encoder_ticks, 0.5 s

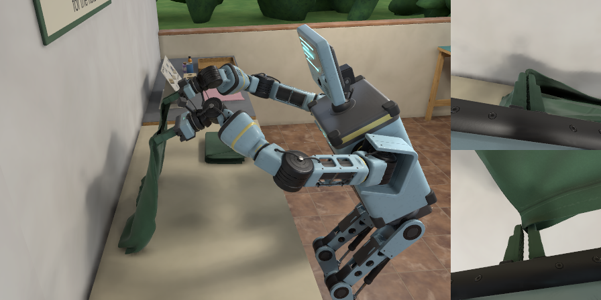R joints 135 23 -81 66 51 -63 -132, 785 -170 1220, 91 0 -42, -1 100 -1, 9. L joints 130 25 -72 70 46 -67 46, 779 190 1218, 91 1 -42, 1 -100 0, 2. Torso joints 379. Base. Camera 598 1358 1764, -3 -89 -46, -100 5 -3
3580,2311,1130,2801,2627,1333,550,9,3524,2336,1229,2839,2568,1289,2569,2,379,0,0,2048

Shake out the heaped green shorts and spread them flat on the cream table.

3520,2475,1111,3196,2715,1132,719,6,3449,2498,1205,3222,2678,1084,2739,0,379,0,0,2048
